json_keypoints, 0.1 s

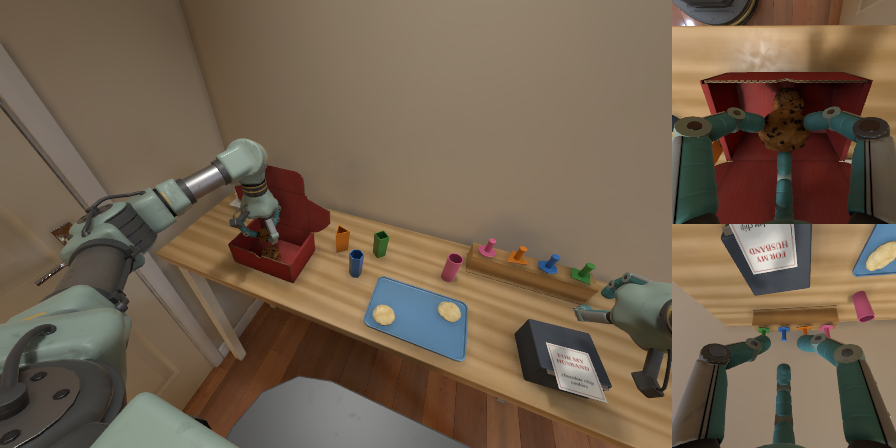R 503 -300 222, 64 -6 -77, 46 83 32, 36, tips 0 -26 146, 22 13 147, -23 13 147. L 517 424 115, 0 0 -100, -50 87 0, 48, tips 0 32 135, 28 -15 133, -28 -15 133. Base. Head 23 41. Camera 103 33 627, 69 29 -66, 39 -92 0
{"right": {"points": [426.7, -293.2, 314.1, 490.5, -323.0, 213.0, 516.1, -276.6, 231.0], "thumb": [0.0, -26.1, 146.5], "index": [22.5, 12.9, 146.6], "middle": [-22.5, 12.6, 146.9]}, "left": {"points": [517.4, 424.8, 235.2, 500.4, 453.6, 115.1, 534.1, 395.0, 115.3], "thumb": [0.0, 32.1, 135.2], "index": [27.6, -15.5, 133.3], "middle": [-27.7, -15.2, 132.9]}, "base": [0.0, 0.0, 0.000], "head": [0.402, 0.719]}

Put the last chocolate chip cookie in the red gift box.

{"right": {"points": [427.0, -293.1, 314.0, 490.7, -322.9, 212.8, 516.5, -276.3, 231.0], "index": [22.3, 12.8, 147.0], "middle": [-22.8, 12.7, 147.0]}, "left": {"points": [522.5, 431.6, 186.6, 509.2, 454.1, 66.5, 535.5, 408.2, 66.7], "thumb": [0.0, 28.3, 133.9], "index": [21.4, -12.7, 130.8], "middle": [-20.9, -12.1, 129.9]}, "base": [-0.1, -0.1, 0.000]}
